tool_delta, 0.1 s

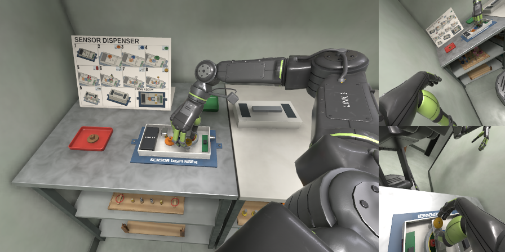R -5 467 400, -1 100 1, -67 0 -74, 29, tips 15 25 124, 24 68 125, 6 69 125, -10 40 66, -21 40 59. L -480 268 -124, 0 100 0, 7 0 -100, 96, tips 15 12 123, 21 -106 124, 4 -106 125, -13 -107 122, -28 -104 102. Base. Head -36 45. Camera 1344, 0 71 71, 100 0 0

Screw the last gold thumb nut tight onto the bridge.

R500501501500500449500t500501500i500500500m500500500r500500500l500499501 L500500500500500500500 B500500500 E501500
